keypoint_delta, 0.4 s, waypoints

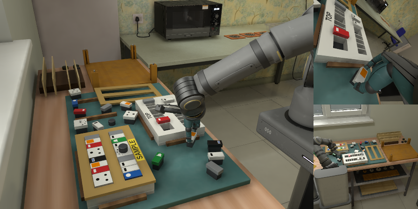R 104 452 670, 0 100 1, 40 0 92, 24, tips 13 14 104, 13 64 105, 5 37 57. Base. Camera 1321, 0 46 89, 100 0 0

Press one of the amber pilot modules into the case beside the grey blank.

R472454551512499511486499489t501516497i501485497m500500497
